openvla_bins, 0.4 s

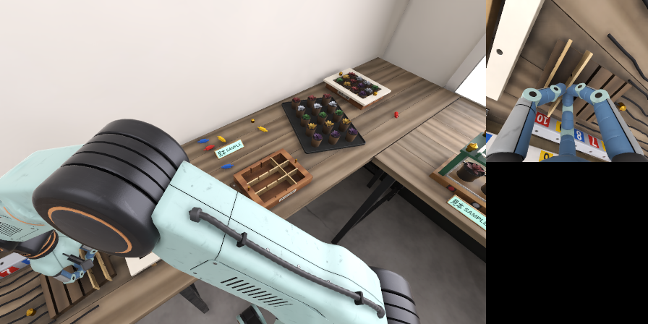R -407 263 582, 0 63 78, -76 51 -41, 0, tips 0 -10 146, 6 4 145, -5 4 145. Base. Camera 657, 0 -63 -78

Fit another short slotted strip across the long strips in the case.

130 101 97 128 128 128 41 128 128 128 128 128 128 128 128 129 128 128 128
